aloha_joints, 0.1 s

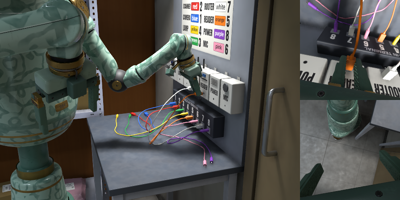R joints 75 59 -69 114 -114 116 -142, 357 -233 1165, -24 26 -93, 39 91 16, 110. L joints 22 17 13 104 55 -138 77, 463 436 1050, 28 24 -93, -64 77 1, 16. Torso joints 481. Base. Camera 766 -740 1394, -38 88 -30, 92 39 -2
[0.390, 0.292, 0.222, 1.811, 0.955, -2.412, 1.342, 0.14, 1.310, 1.034, -1.211, 1.986, -1.985, 2.027, -2.477, 1.00, 0.481, 0.000, 0.000, 0.000]

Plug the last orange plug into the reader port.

[0.398, 0.306, 0.216, 1.791, 0.941, -2.380, 1.334, 0.00, 1.311, 1.030, -1.213, 1.982, -1.987, 2.028, -2.477, 1.00, 0.481, 0.000, 0.000, 0.000]
